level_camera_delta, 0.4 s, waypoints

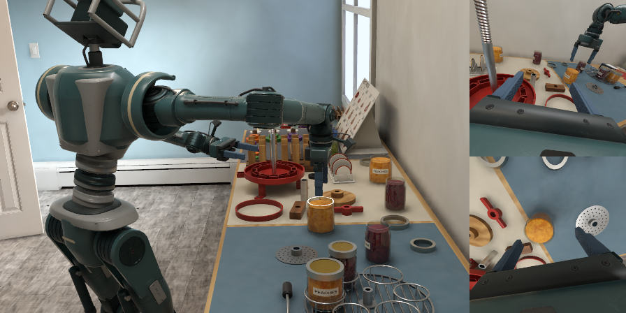R 222 549 1536, 0 100 -1, -27 -1 -96, 104. L 18 528 1848, 89 9 -44, -44 0 -90, 92. Base. Camera 699, -1 28 96, 100 5 0

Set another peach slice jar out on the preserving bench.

R500499524501492500500 L500500500 B500500500
